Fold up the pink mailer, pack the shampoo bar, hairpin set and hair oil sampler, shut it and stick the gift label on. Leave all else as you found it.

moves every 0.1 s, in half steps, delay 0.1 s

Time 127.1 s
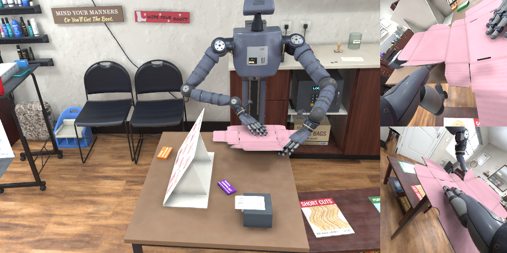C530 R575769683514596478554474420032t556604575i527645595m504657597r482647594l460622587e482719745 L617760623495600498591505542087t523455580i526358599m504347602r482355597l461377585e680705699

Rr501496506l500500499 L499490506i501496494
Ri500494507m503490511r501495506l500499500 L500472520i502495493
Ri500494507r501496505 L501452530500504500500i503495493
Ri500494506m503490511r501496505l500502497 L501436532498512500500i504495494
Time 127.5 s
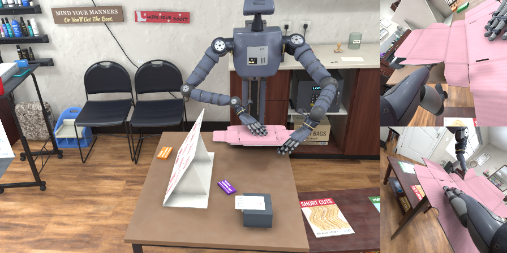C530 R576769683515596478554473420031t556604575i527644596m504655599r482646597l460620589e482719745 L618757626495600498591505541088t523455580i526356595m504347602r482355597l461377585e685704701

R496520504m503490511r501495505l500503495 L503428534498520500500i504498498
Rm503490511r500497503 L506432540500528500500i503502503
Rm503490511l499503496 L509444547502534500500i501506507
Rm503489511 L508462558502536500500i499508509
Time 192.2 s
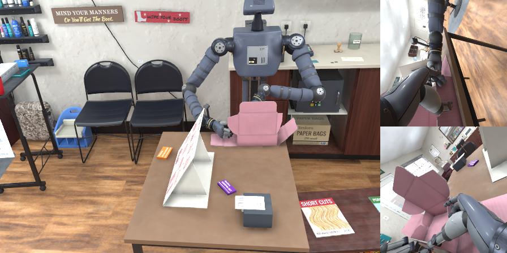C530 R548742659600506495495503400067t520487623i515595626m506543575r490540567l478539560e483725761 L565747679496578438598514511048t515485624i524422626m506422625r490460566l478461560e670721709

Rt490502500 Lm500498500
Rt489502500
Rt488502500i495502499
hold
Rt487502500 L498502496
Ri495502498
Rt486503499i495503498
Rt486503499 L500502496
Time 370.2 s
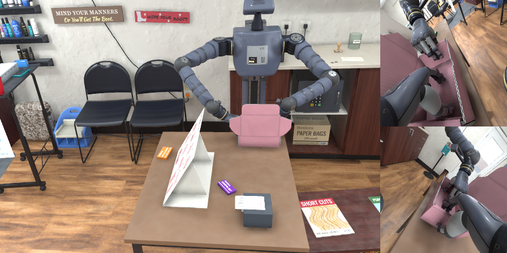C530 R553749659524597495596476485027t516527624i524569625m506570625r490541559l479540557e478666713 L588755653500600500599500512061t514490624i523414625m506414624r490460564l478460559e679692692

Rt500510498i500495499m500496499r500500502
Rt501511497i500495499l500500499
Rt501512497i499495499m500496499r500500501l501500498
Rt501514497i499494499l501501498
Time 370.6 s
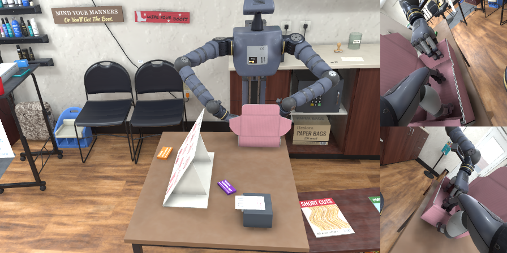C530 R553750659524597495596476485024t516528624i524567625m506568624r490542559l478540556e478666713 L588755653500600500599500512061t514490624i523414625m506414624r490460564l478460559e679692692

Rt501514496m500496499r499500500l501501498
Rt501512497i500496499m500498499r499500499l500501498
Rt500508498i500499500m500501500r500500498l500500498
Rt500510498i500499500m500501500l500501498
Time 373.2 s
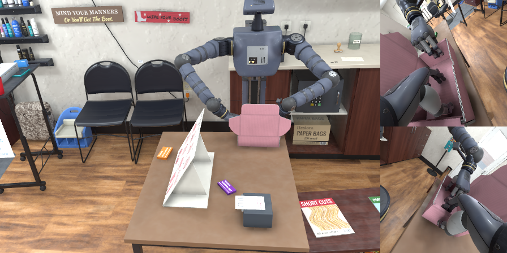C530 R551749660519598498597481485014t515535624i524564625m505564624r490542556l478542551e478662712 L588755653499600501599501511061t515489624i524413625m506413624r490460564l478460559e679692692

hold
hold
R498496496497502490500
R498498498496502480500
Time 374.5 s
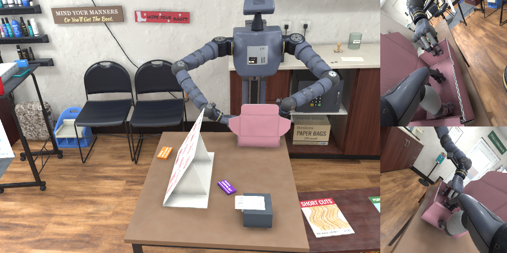C530 R551749660539592494591461486011t515536623i524562625m504562625r490543557l478542551e473676720 L588755653500600501599500511061t515489624i524413625m506413624r490460564l478460559e679692692

R490498497497502470500
R490498499497502472500
R492496499498502480500
R494496497501500488500
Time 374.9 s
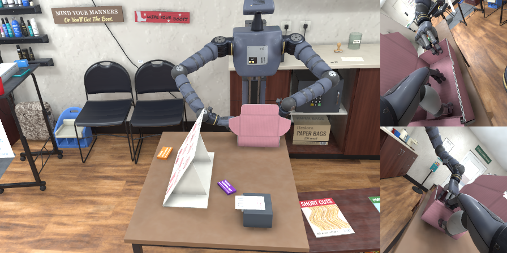C530 R550749660555583492582445487008t514537623i524561625m504561624r490543557l478542551e472683724 L588755653500600501599500511061t515489624i524413625m506413624r490460564l478460559e679692692

R494494497
R494494497499500494500
Rt505529486m501485491r500501499
hold
R496494496500500496500
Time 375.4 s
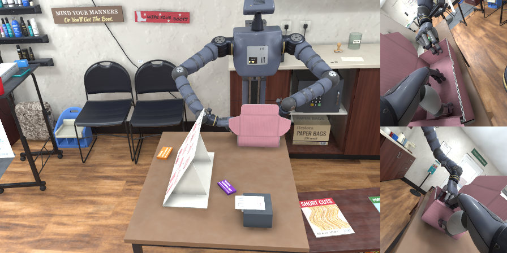C530 R550749660556582492581443487008t515538623i524562625m505561624r490543556l478542551e472684724 L588755653500600501599500511061t515489624i524413625m506413624r490460564l478460559e679692692

R498494498501500510500
R500494498504498524500
R504496498505498530500
R506498497505498532500t504526487
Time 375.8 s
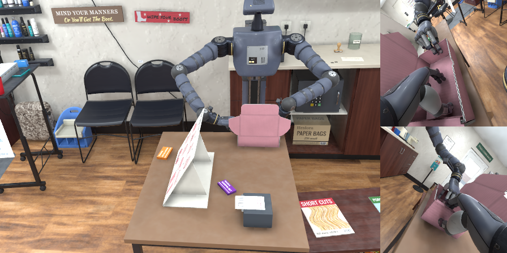C530 R550749660545589493588455486005t515540622i524560624m506560624r490543555l478542551e472676721 L588755653500600501599500511061t515489624i524413625m506413624r490460564l478460559e679692692

R508502497507498533500
R508506497507498533500
R508512497506498523500t503523488m499485491
R506516497505498514500
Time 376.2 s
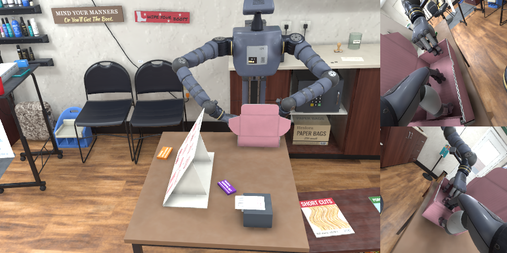C530 R550749660523597496596477485004t515541622i524560624m506560624r491543552l478542551e476665715 L588755653500600500599500512061t515489624i523413625m506413624r490460564l478460559e679692692

R504518498
R504518498504498504500
hold
hold
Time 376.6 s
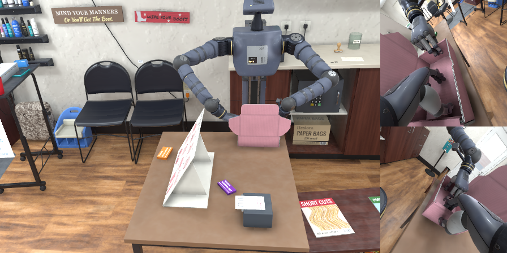C530 R550749660520598495597479484004t516541622i524560624m506560624r491542552l478542551e476664714 L588755653500600500599500512061t514489624i523413625m506413624r490460564l478460559e679692692

R504524498t502517492i497486495m499487493
R506530497t501513494i498488496m499489494
R504536498t502514493i498492497m500494497
R504540498t502513494i499493497m500495497
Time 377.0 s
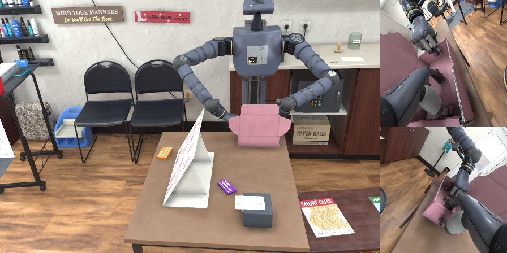C530 R550749660521598495596479485004t516541622i524560624m506560623r491543552l478542551e476665714 L588755653500600500599500512061t514489624i523413625m506413624r490460564l478460559e679692692

R504544498t501511495i499494498m500496498
R504546498t501510496
R504546500t501509496i499495498m500497498
Rt500509497
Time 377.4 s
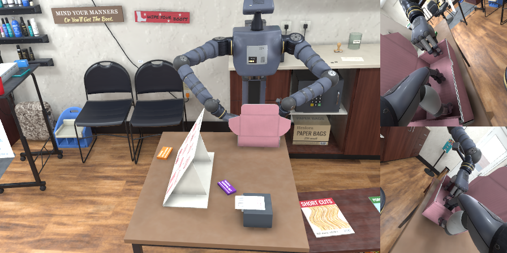C530 R550749660521598493597479485005t516540622i524560624m506561624r491543552l478542551e476665715 L588755654500600500599500512061t514489624i523413625m506413624r490460564l478460559e679693692

Rt500508497
R504546500i499495499m500497499
Rt500510497i499494499m500496499
Rt500509497
R504544500t500511496i499493498m499495498
R504534500t501513496m499494498
R504524500t501513495i499492497m499493498
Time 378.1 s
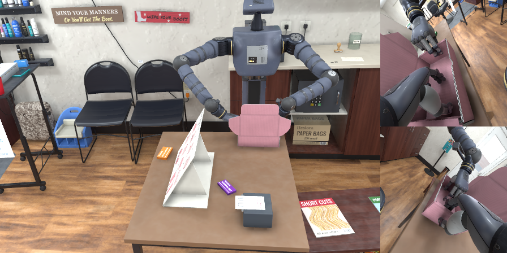C530 R550749660520598493597479485005t516541622i524560625m506561624r491543552l478542551e476665715 L588755654500600500599500512061t514489624i523413625m506413624r490460564l478460559e679693692

R506514497t501513495i499491497
R506506497t501514495
R506504497m500493497
Rt501515494
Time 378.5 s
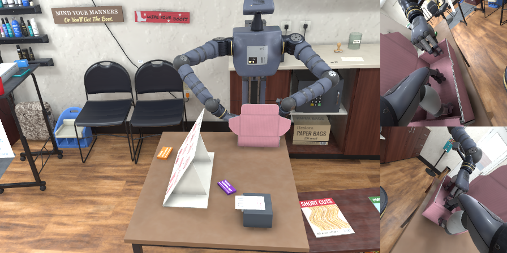C530 R550749660519598496597480485004t516540623i524559625m506560624r490543555l478542551e477664714 L588755653500600501599500512061t514489624i524413625m506413624r490460564l478460559e679692692

Rm500494497
hold
L510520501
L510482503
L509438507e520462494
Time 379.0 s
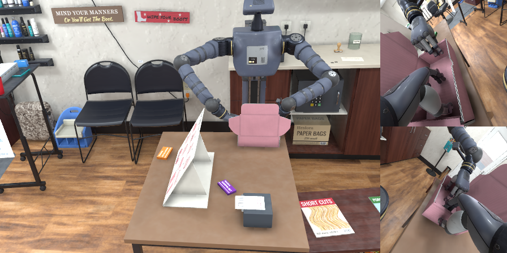C530 R550749660519598497597481485004t516540623i524559625m506560624r490543555l478542551e477664713 L588755654500600501599499512063t515490624i523413625m506413624r490460564l478460559e680692692

L503400508t500502500i500499500r500500502l501501501
L505396512
L517404512500496500500
L538414514500492502500
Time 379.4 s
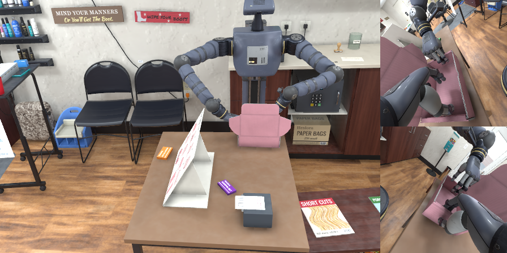C530 R551749660519598497597481485004t516540622i524560625m506560624r490544555l478542551e477664713 L590735656500600501599499512065t515493624i523413625m506413625r490460566l479461560e686681691

L564436520499488506500
L587456524499482506500e590470558
L597466527499480506500
L593468525499480506500
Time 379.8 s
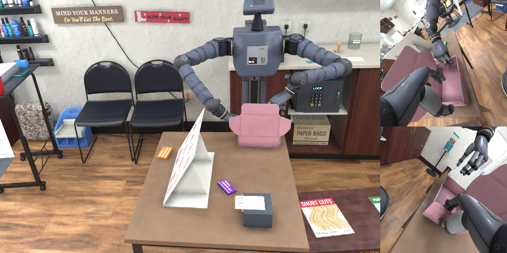C530 R551749660519598497597481485004t516540622i524560625m506560624r490544555l478542551e477663713 L605721660497600499597503523065t515493624i523412625m506413625r490460566l479461560e704674703

L579474522501482506500
L560480516500488504500
L531490509500494502500
hold
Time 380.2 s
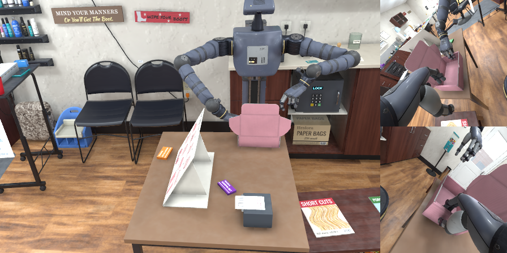C530 R551749660519598497597481485004t516540622i524560625m506560624r490544555l478542551e477664713 L621716665493600497594508534065t515493624i523412625m506413625r490460566l479461560e714672715

L500502498
hold
hold
R504504504502502500500
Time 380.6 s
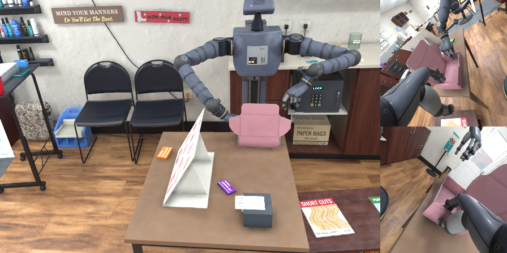C530 R551749660519598497597481485004t516540622i524560625m506560624r490544555l478542551e477663713 L621716665493600498593508535065t515493624i523412625m506413625r490460566l479461560e714672715

R509504507
R513504511500504500500
R517504510500504500500
R517504510502504500500
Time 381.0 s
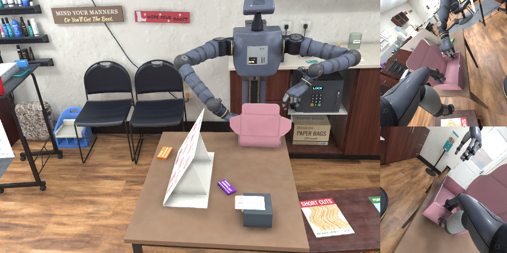C530 R553749661519598497597481483004t516540622i524560625m506560624r490544555l478542551e477662713 L621716665493600498593508535065t515493624i523412625m506413625r490460566l479461560e714672715

R517504510502504500500
R511504507500504500500
hold
hold
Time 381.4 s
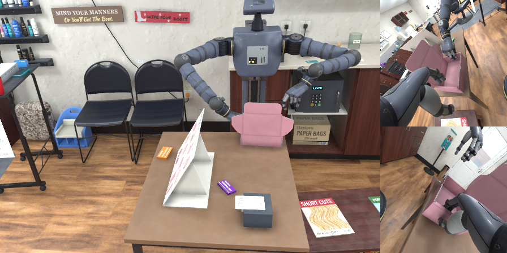C530 R555749663519598496596481480004t516540622i524560625m506560624r490544555l478542551e478662713 L621716665493600498593508535065t515493624i523412625m506413625r490460566l479461560e714672715

R504502500502502500500t501512496i498493498m500496499 L532498477502488500500t500501500m500499500
R506500499502504500500t500504499i499498500m500499500 L566494455502478498500
R506498499t500499500i500501500m500501500 L579492446502474496500
R506492497t500498500i501502500m500502500 L575492442502472496500
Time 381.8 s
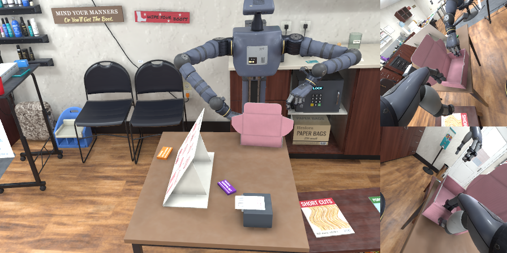C530 R556749663518598497596481478006t516540623i523560625m506561625r490544555l478542551e478661713 L630715658494600498589506545066t515494624i523412625m506412625r490460566l479461560e717670719

R502478498t500497500i501503500m500503500 L566492435502472496500
R500462500t500496500i500504500m500504500 L557492428502472496500
R495442509500498500500t499485501i500512500m500512500r500498504l501498502 L543492421502472496500e486494475
R492428523500496500500t499476502i500519500m500520501l500499503 L532492414502472496500e476492462
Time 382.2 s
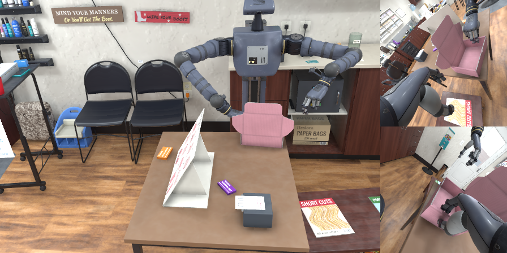C530 R556742663519598497596481478014t516535623i524565625m506565625r490543556l478542551e477655714 L644713643497600499578503563066t515494624i523412625m506412625r490460566l479461560e716669717

R493442551t499471501i500525500m500525501r500498507l501498505 L519490410502472496500
R494468579500498500500t500476500i500520500m500519500r500499504l500499503 L511492410502474496500
R495482591l501498503 L507492423502478496500
R495484589r500500502l501499503 L504494441500482498500
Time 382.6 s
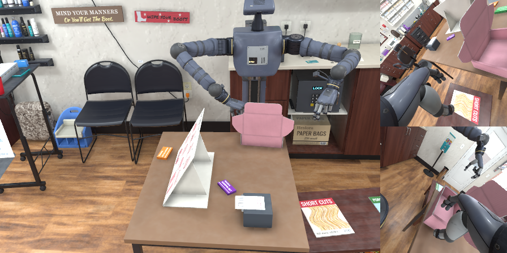C530 R555732676519598496596481480071t515504624i524591626m506591625r490541562l478539556e471645723 L649711624499600501563499577066t515494624i523412625m506412625r490460566l479461560e708669706

R497486577 L503498470
R500490560m500501500r500500502 L501498492498498498500
R501496532r500500502l500500501
R499498510
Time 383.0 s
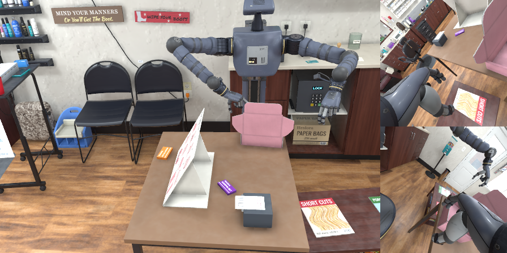C530 R555729691519598496596481480077t515501624i524593626m506593625r490541564l479539559e468640729 L649711618500600501559499581066t515494624i523412625m506412625r490460566l479461560e706669704

hold
hold
hold
R502500500 L500500500
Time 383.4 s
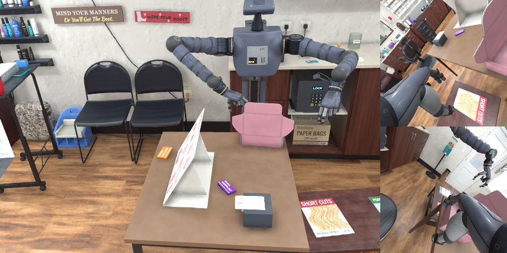C530 R554729691519598497596481480078t515501624i524593626m506593625r490541566l479538559e468640729 L649711618501600501559499581066t515494624i523412625m506412625r490460566l479461560e706669704

hold
R504498496498500498500
R509496491495502494500e500506498
R515492485493504491500e498508498
